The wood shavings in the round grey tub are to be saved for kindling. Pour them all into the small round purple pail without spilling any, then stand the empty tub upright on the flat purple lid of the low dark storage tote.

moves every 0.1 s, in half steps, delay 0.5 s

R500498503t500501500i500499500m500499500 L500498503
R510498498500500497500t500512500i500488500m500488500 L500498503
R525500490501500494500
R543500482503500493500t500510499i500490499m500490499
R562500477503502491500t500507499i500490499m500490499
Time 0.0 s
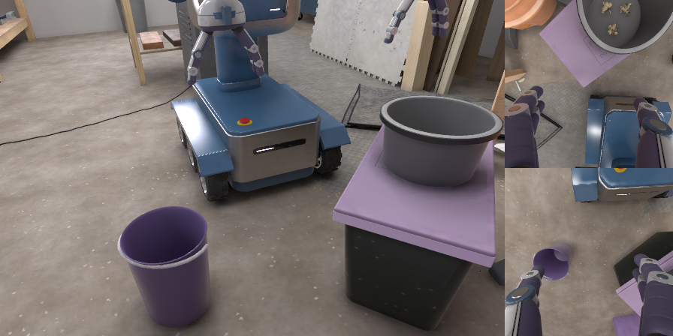C532 R484554435500600500593500536126t500425646i512574647m488574647e464440494 L596545472500600500407500464126t500575645i512426647m488426647e574440539

R577502471504502485500t500506500i500489500m500489500
R586504467505502482500t500506500i500488500m500488500
R593504462505502479500t500506500i500488500m500488500
R594506464506502477500t500507500i500488500m500488500
R595508465506502477500t500508500i500488500m500488500
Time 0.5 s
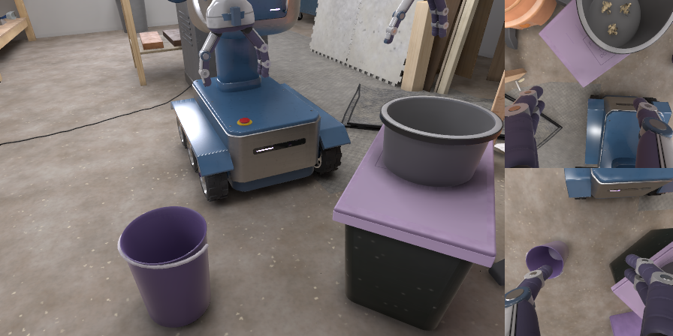C532 R492554432504600502593496535105t500438646i512560647m488560647e467441493 L596545473500600500407500464126t500575645i512426647m488426647e574440538

R595510465507504475500t500509500i500495500m500495500
R595512468508504473500t500509500i500495500m500495500
R594518471508504470500t500509500i500496500m500496500
R592522475509504467500t500509500i500496500m500496500
R589526477510504466500t500504500i500496500m500496500
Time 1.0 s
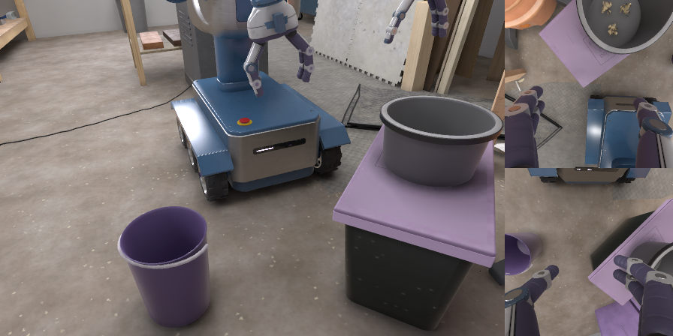C532 R516555422521598507592478533077t500448646i512542647m488542647e478451484 L596545473500600500407500464126t500575645i512426647m488426647e574440539

R575528485509504467500t500514498i500487498m500487498
R556526493508504470500t500505499i500496499m500496499
R539522500507502475500t500501500i500503500m500503500
R524518503506502481500t500496501
R513514505504502485500
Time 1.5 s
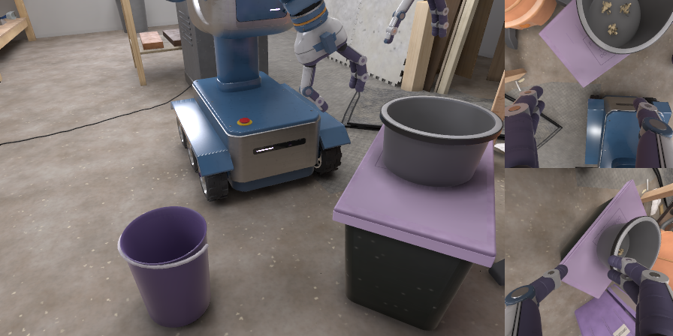C532 R543560413545588514584453527057t500461646i512535647m488535647e484466472 L596545473500600500407500464126t500575645i512426647m488426647e574440539

R508508504501502492500
R503504505501502494500
R501498504500500497500
hold
hold
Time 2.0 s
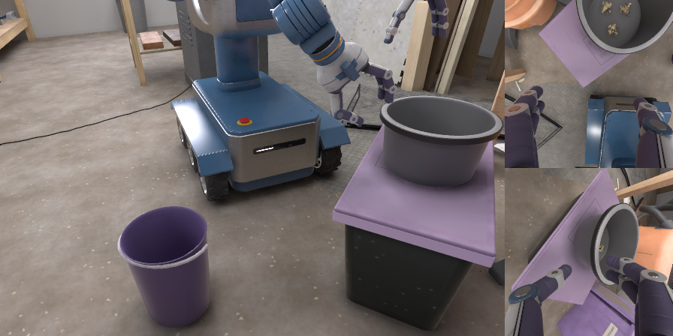C532 R556567411563575519572434521050t500466645i512533646m488533646e486479464 L596545473500600500407500464126t500575645i512426647m488426647e574440539

R498498504
hold
hold
R497496507
hold
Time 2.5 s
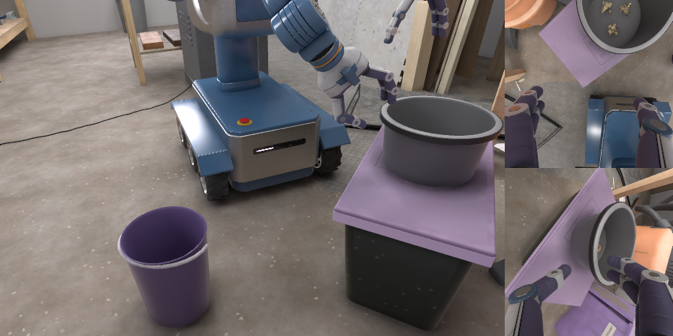C532 R557568412565573519570432520052t500465646i512534646m488534646e486481464 L596545473500600500407500464126t500575645i512426647m488426647e574440539

hold
hold
R512508506t500505500i500495500m500495500
R527518511
R536528514t500505500
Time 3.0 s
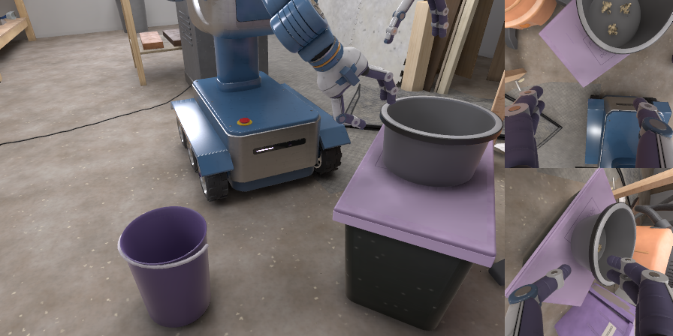C532 R557568412565573519570432520052t500465646i512534646m488534646e486481464 L596545473500600500407500464126t500575645i512426647m488426647e574440538

R539534514t500505500i500490500m500490500
R534534513t500505500i500495500m500495500
R526528513t500505500i500495500m500495500
R518518512t500505500i500496500m500496500
R511512509t500505500i500496500m500496500
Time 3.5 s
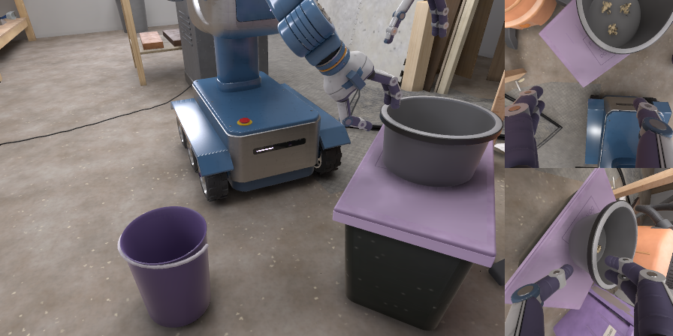C532 R561571413565573519570432520044t500469646i512530646m488530646e487483464 L596545473500600500407500464126t500575645i512426647m488426647e574440539

Rt500505500i500496500m500496500
Rt500505500i500496500m500496500
R497496507t500505500i500496500m500496500
Rt500505500i500496500m500496500
Rt500505500i500496500m500496500
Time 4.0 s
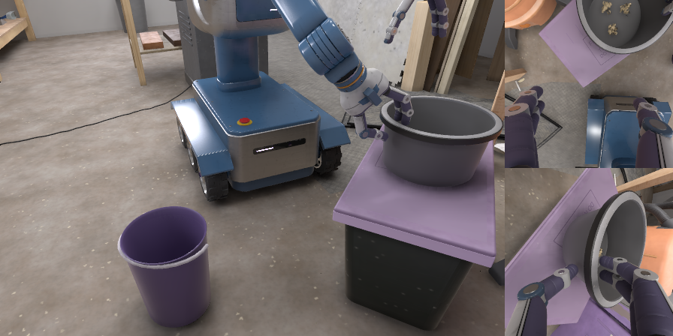C532 R569579415565573519570432520029t500476646i512522646m488522646e492492464 L596545473500600500407500464126t500575645i512426647m488426647e574440539

Rt500505500i500496500m500496500
Rt500505500i500496500m500496500
Rt500505500i500496500m500496500
Rt500503500i500495500m500495500
Rt500500499i500500501m500495500
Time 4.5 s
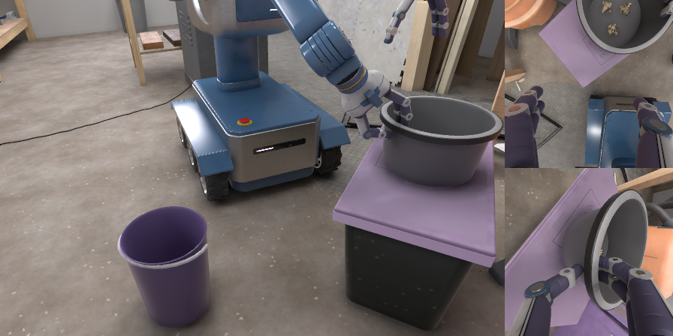C532 R569579415565573519570432520017t500483646i512517646m488517646e492493464 L596545473500600500407500464126t500575645i512426647m488426647e574440538

Rt500499499i500500499m500495500
Ri500500499m500498500
Rt500512495i500490496m500493496
R498496504t500520491i500484494m500487493
Rt500517493i500486495m500489495
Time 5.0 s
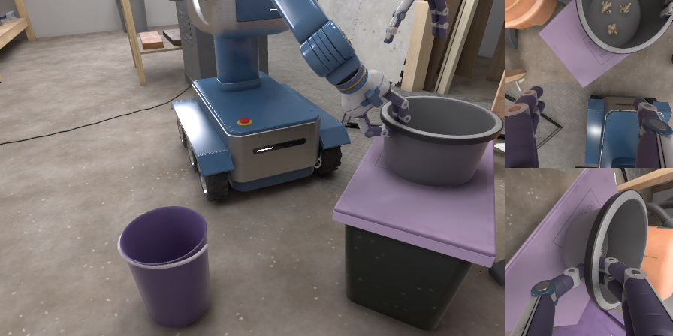C532 R569579415565573519570432520006t500489646i512512647m488511647e492493464 L596545473500600500407500464126t500575645i512426647m488426647e574440538

R499496506t500518491i500485494m500487494
Rt500520489i500482492m500484492
hold
R496488505t500521488i500481491m500483491
R493476505i500480491
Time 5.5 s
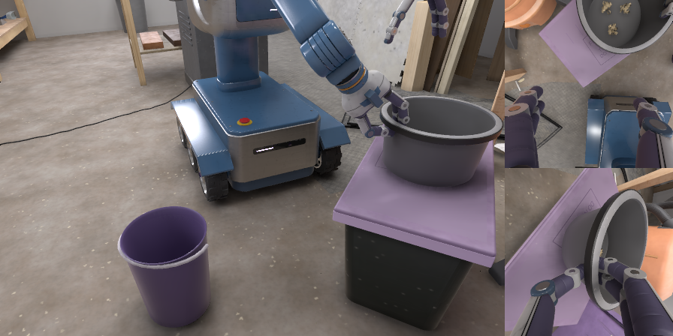C532 R570579415565573519570432520000t500492644i512511646m488508646e492493464 L596545472500600500407500464126t500575645i512426647m488426647e574440538

R487460502t500522487i500480490m500482490
R479448498t500523486i500478489m500480490
R459444494499498498500t500526484i500476487m500477487
R436450489500496500500t500527483i500475487m500476486
R418460484501494502500
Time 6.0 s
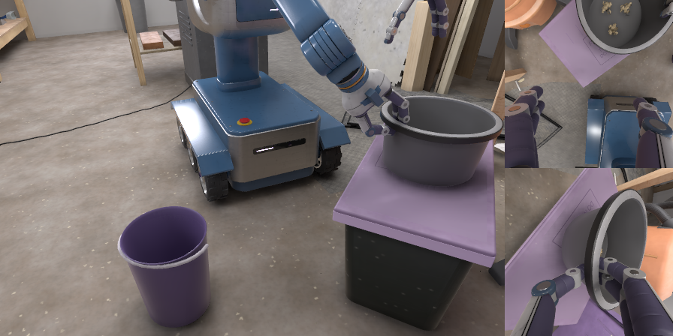C532 R569578415565573519571432520000t500492644i512510646m488508646e492493464 L596545472500600500407500464126t500575645i512426647m488426647e574440539

R406468480500494503500
R399468478497494509500
R397470479494494516500
R397470479492494523500
R400470479489494527500
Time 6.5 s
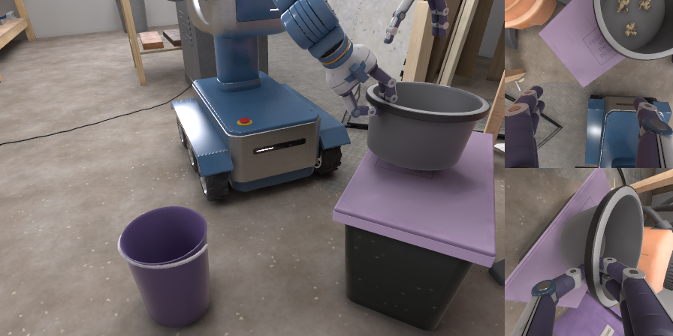C532 R558566412564574520571433522000t500493644i512510646m488508646e488482465 L596545473500600500407500464126t500575645i512426647m488426647e574440538

R397470479489494530500
R400470479488494532500
R397474479487494534500
R396482477485494535500
R402492478485494535500
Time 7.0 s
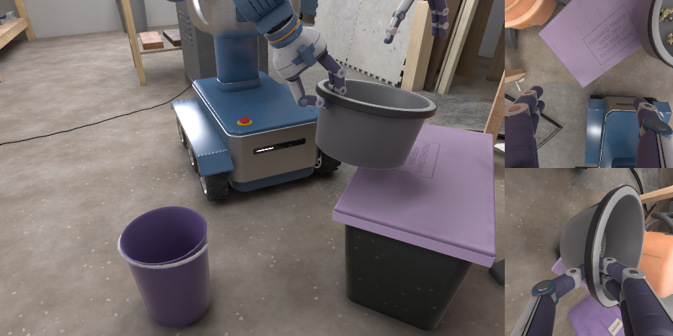C532 R531559405551584519579446529000t500493644i512510646m488508646e474471463 L596545472500600500407500464126t500575645i512426647m488426647e574440538

R406502480485494535500
R409508481485494535500
R411510481484496536500
R414510482484496536500
R418510484482494534500
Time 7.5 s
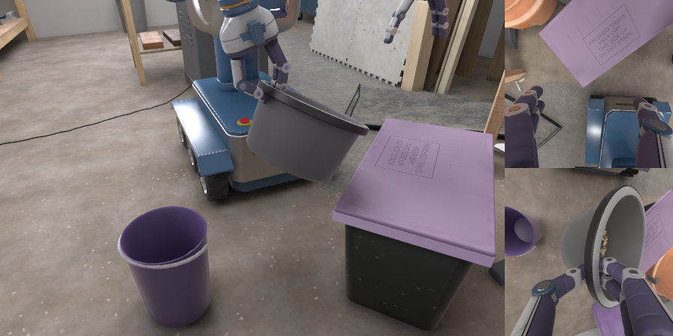C532 R506554400526596511588472538000t500493644i512510646m488508646e464462465 L596545473500600500407500464126t500575645i512426647m488426647e574440538

R418512484482494534500
R417512482481496535500t500525484i500475486
R417512482481496535500
R413514483481494535500
R415516483481494533500
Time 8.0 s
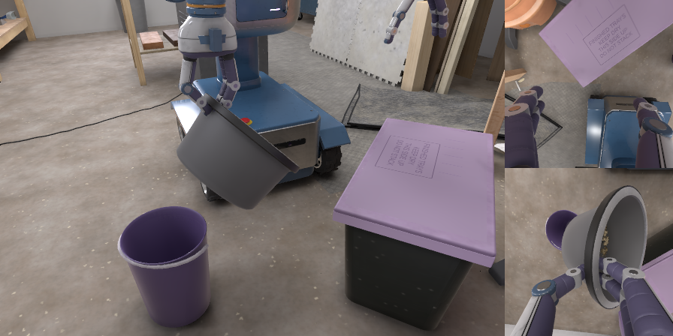C532 R478557393491600496589510544000t500493644i512510646m488508646e459459466 L596545472500600500407500464126t500575645i512426647m488426647e574440538

R418518484482496530500
R429516486484496526500
R442512490486496522500
R455508492490498517500
R469506495494500512500
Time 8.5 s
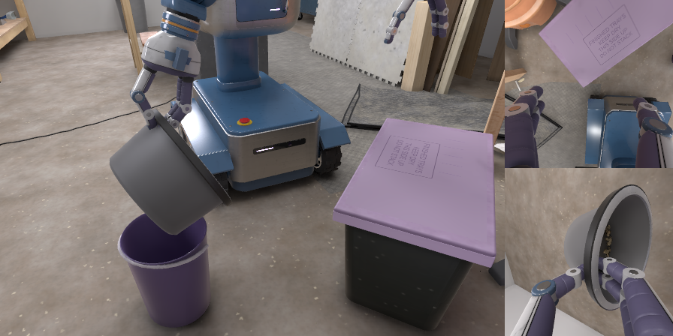C532 R455561388462590479578544544000t500493644i512509646m488508646e455459465 L596545472500600500407500464126t500575645i512426647m488426647e574440538

R482502498496500508500
hold
hold
hold
hold
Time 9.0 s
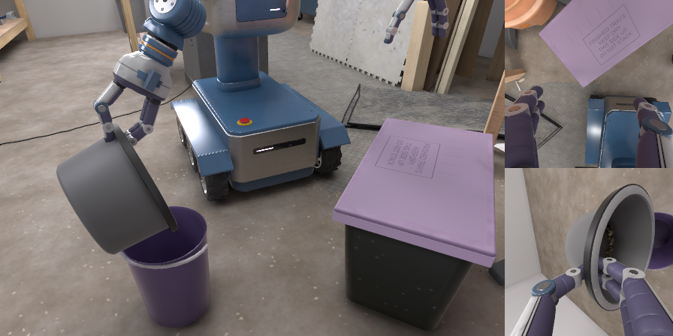C532 R439565384446578468567563540000t500493644i512509646m488508646e449463462 L596545472500600500407500464126t500575645i512426647m488426647e574440539

hold
R498496504
hold
hold
hold
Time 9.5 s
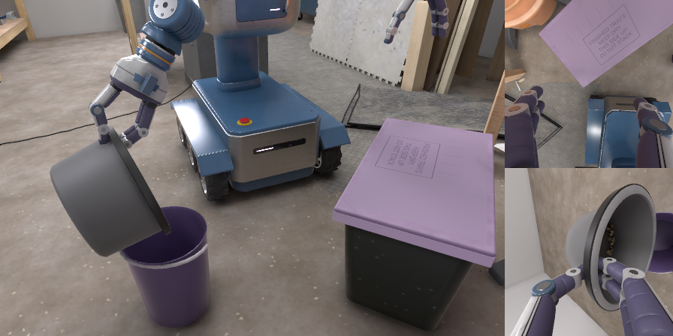C532 R437565383445576467566565539000t500493644i512509646m488508646e449464461 L596545472500600500407500464126t500575645i512426647m488426647e574440538

R499500506496500508500
R502506506490500514500
R508512509485502517500t500525485i500475486m500478488
R514514512482502520500
R520506515482500520500
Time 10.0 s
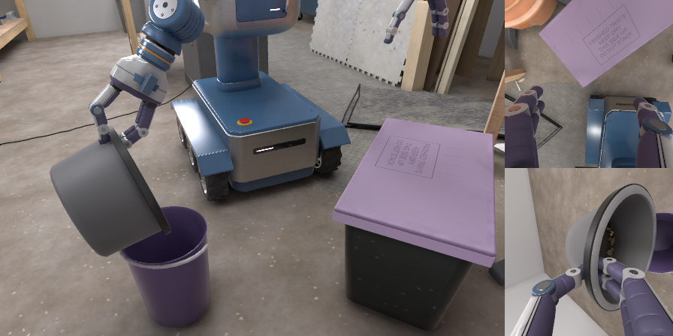C532 R437565383445576467566565539000t500493644i512509646m488508646e449464461 L596545472500600500407500464126t500575645i512426647m488426647e574440538

R524500517485500520500
R525498519488500521500
R525500519488500521500
R528500519488500518500
R529500521488500518500
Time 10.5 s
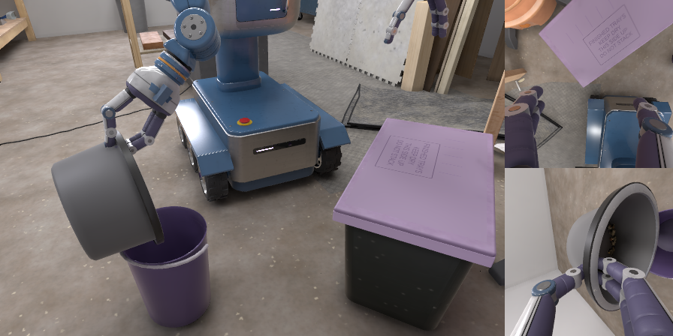C532 R439568385434564460556577531000t500493644i512509646m488508646e457467460 L596545472500600500407500464126t500575645i512426647m488426647e574440539

R529502521488500518500
R528504519488500518500
R528506519488500518500
R528506519489500520500
R528508519489500520500
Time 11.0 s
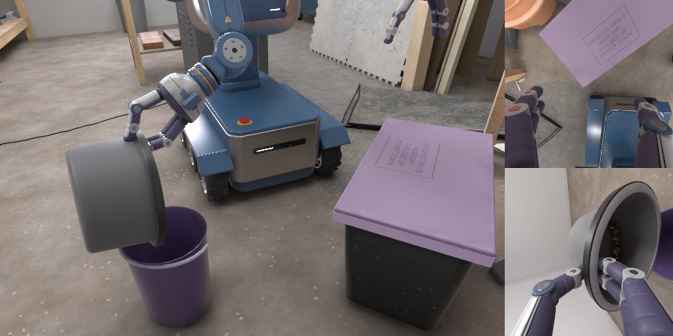C532 R446568389425547453542588522000t500493644i512509646m488508646e472472461 L596545472500600500407500464126t500575645i512426647m488426647e574440538

R528508519488500518500
R523508516490500514500
R516506513494500512500
R507502507496500508500
hold
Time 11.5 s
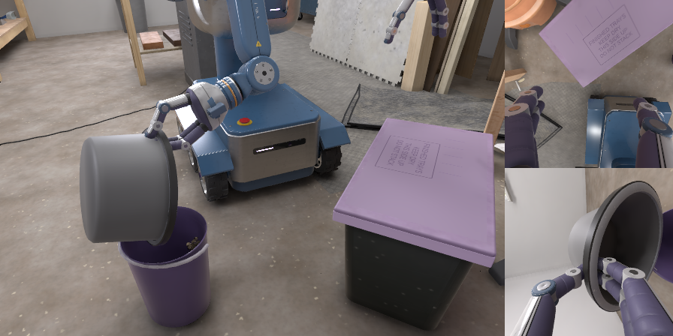C532 R454570394418527449525596512000t500493644i512509646m488508646e485481463 L596545472500600500407500464126t500575645i512426647m488426647e574440538

R500496503
hold
hold
hold
R506480498502500496500
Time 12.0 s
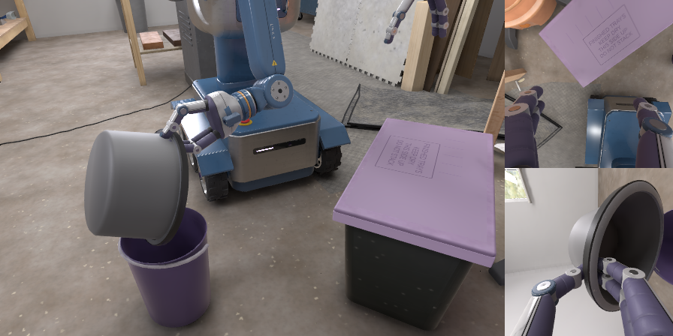C532 R459572397416515448515599506000t500493644i512509646m488508646e491490464 L596545472500600500407500464126t500575645i512426647m488426647e574440539

R517464496505502489500
R529460492510502483500
R538464488514502478500
R546466482517502471500
R552468483518504470500
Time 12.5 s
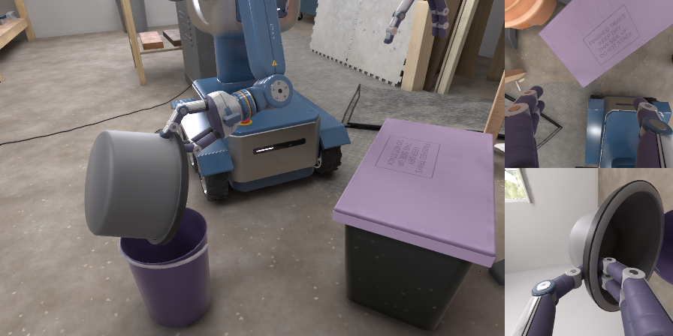C532 R459572397416516448515599506000t500493644i512509646m488508646e491490464 L596545472500600500407500464126t500575645i512426647m488426647e574440538

R556468483519504467500
R555470484519502467500
R556468486519502467500
R554470489519502467500
R550472492519502467500
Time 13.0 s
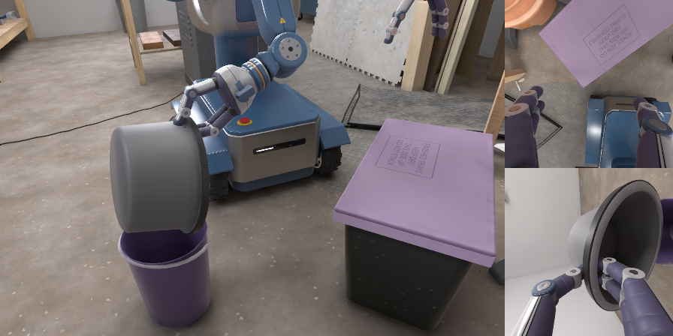C532 R468564394420536453533593516000t500493644i512509646m488508646e492478470 L596545472500600500407500464126t500575645i512426647m488426647e574440538

R549472493519502467500
R548472496519502467500
R547472497518502466500
R543474499518502466500i500475485m500478489
R542474500518502466500
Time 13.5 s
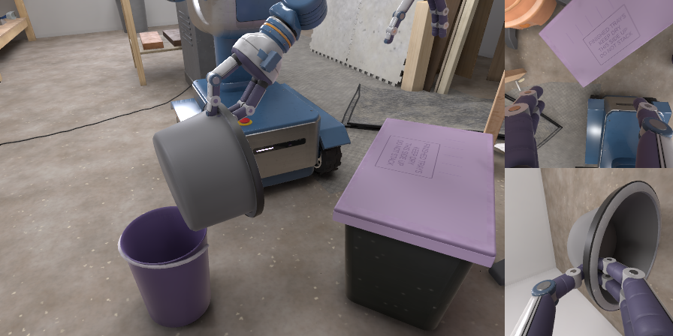C532 R485557389437570466562572531000t500493644i512509646m488508646e489472472 L596545472500600500407500464126t500575645i512426647m488426647e574440538

R541478503516504467500
R538478505516504464500
R533482506516502464500
R533484506516502464500
R535492508515502465500
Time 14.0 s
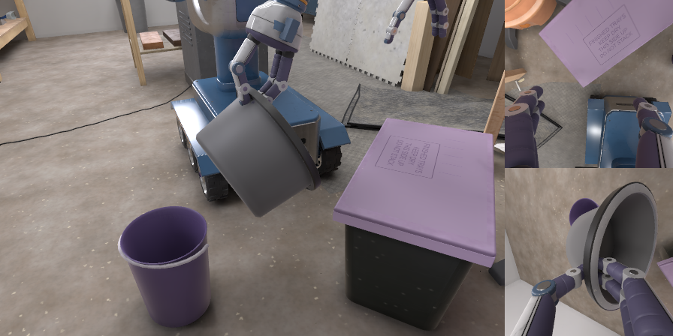C532 R499550387462591482581542540000t500493644i512509646m488508646e484470469 L596545472500600500407500464126t500575645i512426647m488426647e574440539

R533498509516502464500
R532506512516504464500
R536512514516504464500
R540516516514504464500
R543518516514504464500
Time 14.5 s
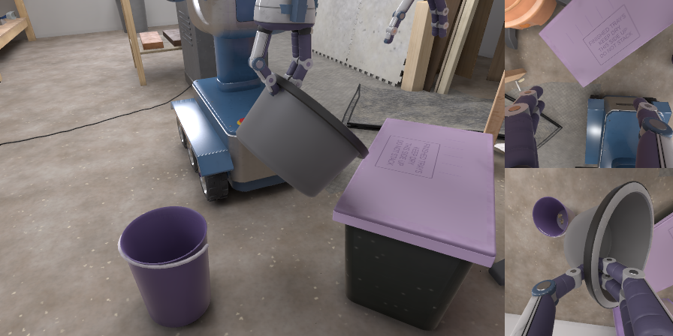C532 R511546388493600497591507541000t500493644i512509646m488508646e479473464 L596545472500600500407500464126t500575645i512426647m488426647e574440539

R545518520515504463500
R548520523515504463500
R555524527514504464500
R566528535514504464500m500477487
R576532542509506472500
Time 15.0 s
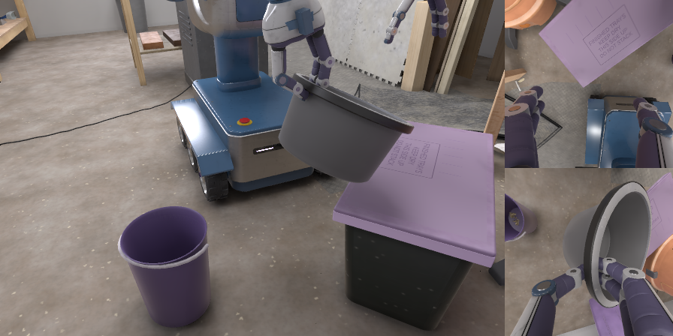C532 R523550390526596511589472537000t500493644i512509646m488508646e475477459 L596545472500600500407500464126t500575645i512426647m488426647e574440539

R583534552506506481500
R586534560504506488500
R587536561501506494500
R577534558500506497500
R564536557500506497500
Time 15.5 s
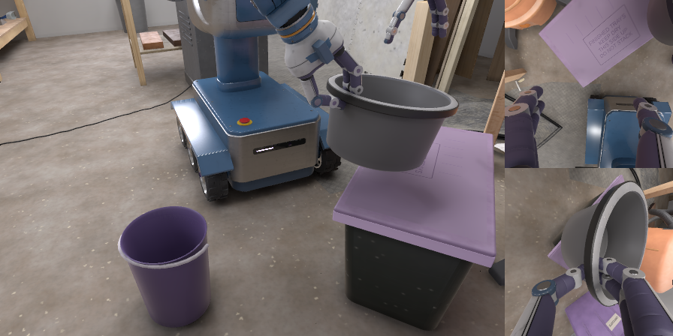C532 R540557396556580521575440528000t500493644i512509646m488508646e475484456 L596545472500600500407500464126t500575645i512426647m488426647e574440539

R546540546
R529542531
R515538519500502497500
R505528514
R499518508
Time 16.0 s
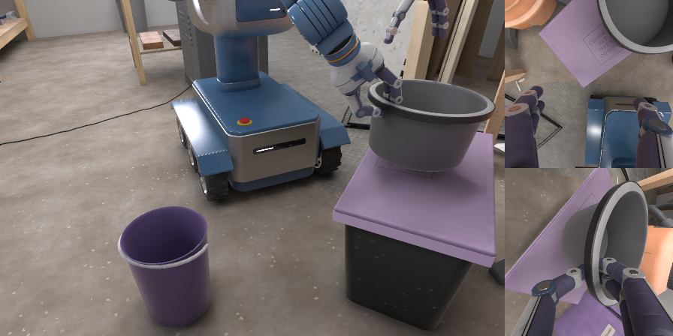C532 R563567410562576519573435522000t500493644i512509646m488508647e487486462 L596545472500600500407500464126t500575645i512426647m488426647e574440538

R499512506
R499506506
R497500507
hold
hold
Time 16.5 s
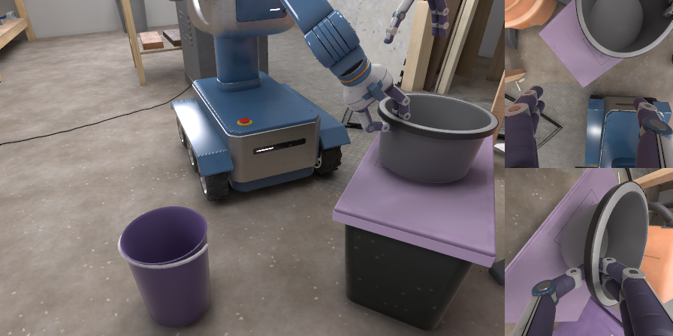C532 R569577415562576518573435521000t500493644i512509646m488508646e493491465 L596545472500600500407500464126t500575645i512426647m488426647e574440539

hold
Rt500524486m500476486
R498496504502500499500
hold
hold
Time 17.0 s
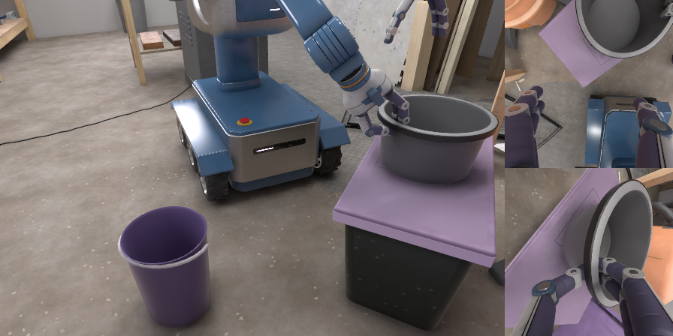C532 R570580415563576518573435521000t500493644i512509646m488508646e493492464 L596545473500600500407500464126t500575645i512426647m488426647e574440539

hold
R499496506t500513494i500486493m500487494
Rt500501500i500499500m500499500
Rt500498500i500502500m500502500
Rt500496500i500504500m500504500
Rt500489500i500510499m500511499
Rt500473501i500524500m500523499
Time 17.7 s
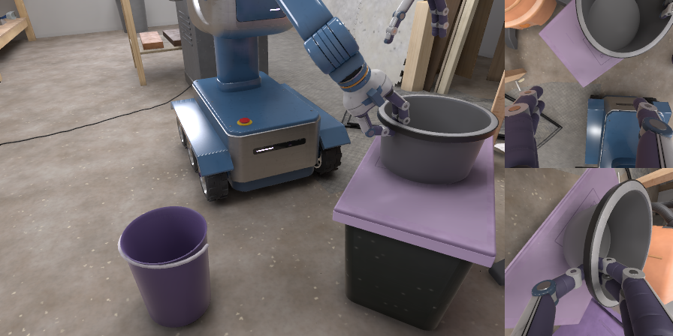C532 R570580415563576519573435521000t500493644i512509646m488508646e493493464 L596545473500600500407500464126t500575645i512426647m488426647e574440538

Rt500474500i500522500m500524499
Rt500483500m500516500
Rt500494500i500506500
hold
R490488502
R476470500
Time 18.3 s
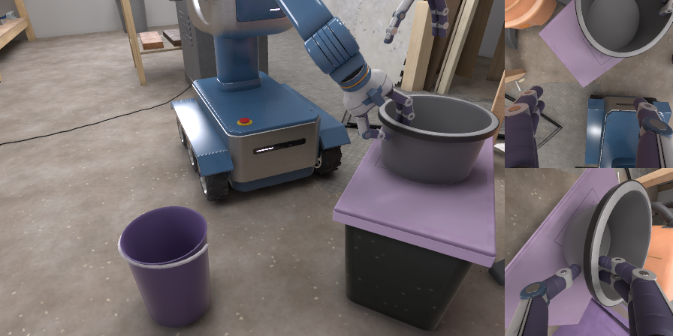C532 R570580415563576519573434521035t500474645i512526646m488525647e493493464 L596545473500600500407500464126t500575645i512426647m488426647e574440538

R462448495
R452430490
R445418487
R447416491
R459432494
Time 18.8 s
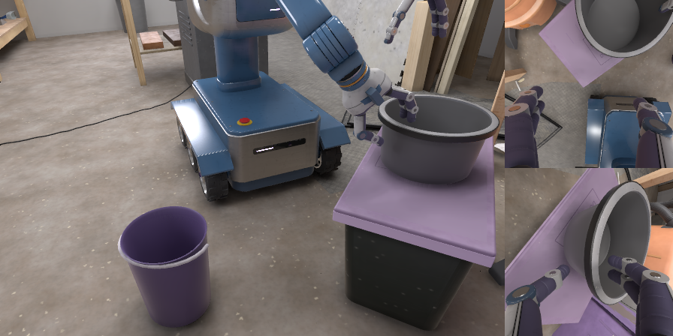C532 R568578414563575519573434521056t500463645i512536646m488536646e493492464 L596545472500600500407500464126t500575645i512426647m488426647e574440538

R480468499
hold
hold
hold
hold
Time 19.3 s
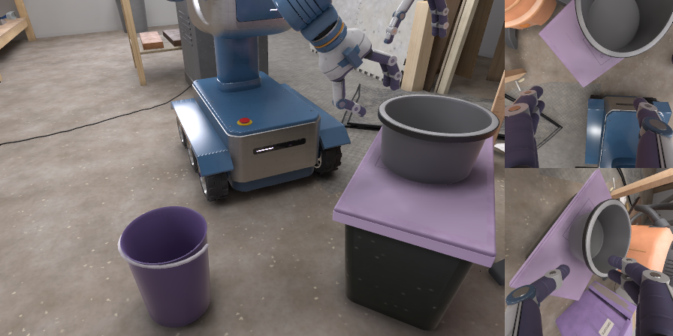C532 R555559410563575518572434521056t500463645i512536646m488536646e485477466 L596545473500600500407500464126t500575645i512426647m488426647e574440538

hold
hold
hold
hold
hold
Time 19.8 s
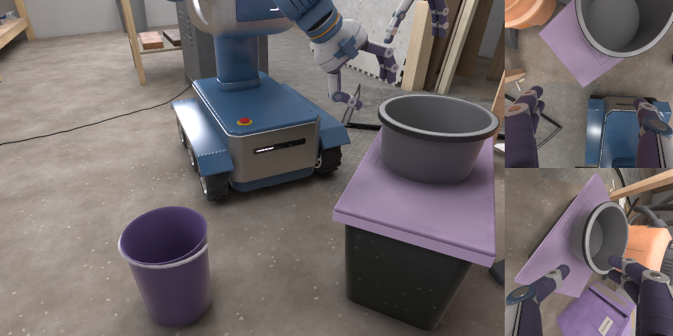C532 R554557410563575519573434520056t500463645i512536646m488536646e484474466 L596545473500600500407500464126t500575645i512426647m488426647e574440538

hold
hold
hold
hold
hold
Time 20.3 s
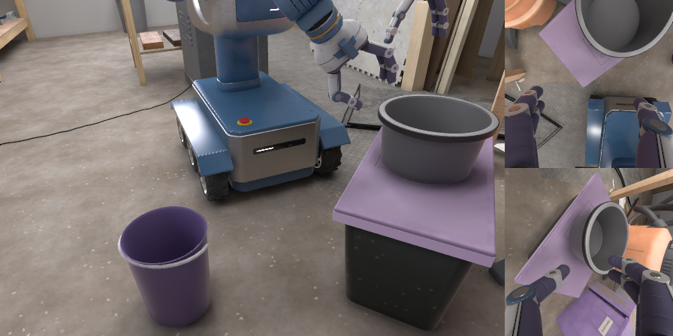C532 R554557410563575519573434521056t500463645i512536646m488536646e484474466 L596545473500600500407500464126t500575645i512426647m488426647e574440538

done
